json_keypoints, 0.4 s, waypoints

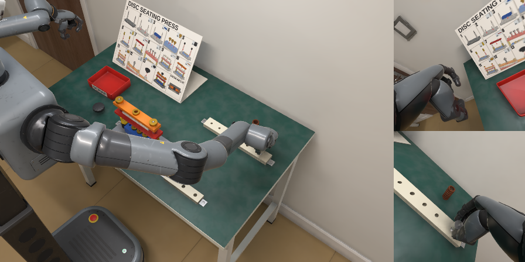R 673 -415 54, 0 0 -100, 98 20 0, 20, tips 17 28 124, 25 64 125, 6 65 125, -13 41 60. L 491 469 205, 1 -1 -100, -97 -26 0, 19, tips 17 -22 108, 26 -70 109, 6 -44 75, -13 -40 67. Base. Camera -95 -816 1222, 44 43 -79, 69 -72 0
{"right": {"points": [672.7, -414.9, 174.1, 653.6, -419.0, 54.0, 693.0, -410.8, 54.2], "thumb": [16.5, 27.8, 123.7], "index": [25.1, 64.2, 125.1], "middle": [5.6, 64.9, 124.6], "ring": [-13.3, 40.7, 60.3]}, "left": {"points": [490.0, 469.8, 324.6, 471.9, 463.8, 204.6, 509.4, 473.7, 204.7], "thumb": [17.0, -21.8, 107.9], "index": [26.1, -70.3, 109.1], "middle": [5.6, -43.7, 75.1], "ring": [-13.1, -40.0, 66.8]}, "base": [0.0, 0.0, 0.000]}

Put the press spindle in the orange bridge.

{"right": {"points": [672.7, -415.0, 184.9, 660.8, -417.6, 64.9, 685.7, -412.5, 65.0], "thumb": [18.6, 42.9, 119.6], "index": [24.1, 55.5, 122.1], "middle": [5.6, 58.3, 122.4], "ring": [-13.3, 41.7, 57.3]}, "left": {"points": [490.1, 469.9, 324.5, 472.0, 463.9, 204.5, 509.5, 473.8, 204.6], "thumb": [17.0, -21.9, 107.9], "index": [26.4, -70.3, 109.0], "middle": [5.6, -43.7, 75.2], "ring": [-13.3, -40.0, 66.2]}}
